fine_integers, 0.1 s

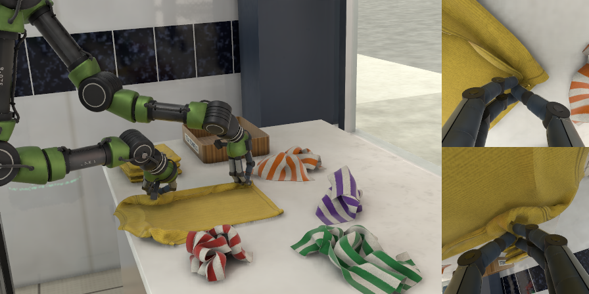R 376 -9 52, 0 69 -72, -94 25 23, 0, tips 0 -8 145, 12 5 147, -12 5 147. L 643 0 36, 14 0 -99, 81 57 11, 0, tips 0 2 143, 12 -5 146, -12 0 146. Base. Camera 137 -1485 644, 27 91 -30, 95 -30 -5
37563,-886,5199,-14806,21050,8400,0,0,-803,14538,1151,452,14665,-1152,539,14666,64256,11,3571,13969,26744,912,0,0,239,14344,1151,-504,14627,-1152,26,14566,0,0,0

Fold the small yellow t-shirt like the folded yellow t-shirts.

37523,-2072,4227,-14826,21344,8195,11,0,1693,13102,1152,-1503,13648,-1151,-1376,13645,64300,-491,3087,13966,26735,905,5,0,-1833,13056,1151,1392,13607,-1151,1693,13553,-1,-1,0
